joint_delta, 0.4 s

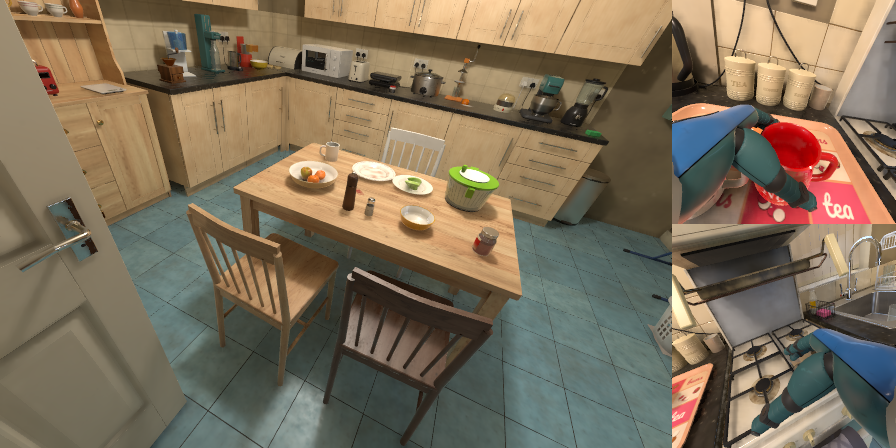R joints -13 51 -8 136 -154 42 -88, 478 -202 171, 39 73 -56, 88 -47 0, 96, tips 15 -12 123, 21 106 124, 4 106 125. L joints 6 48 -16 101 -141 32 -105, 613 278 84, 40 -67 -62, -86 -52 1, 96, tips 15 12 123, 22 -105 124, 4 -106 126. Torso joints 754. Base. Camera -1527 1387 525, -45 68 -58, 78 62 12

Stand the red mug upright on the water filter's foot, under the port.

L502496499498496500501485t500482502i499517502m500512500 B500500500
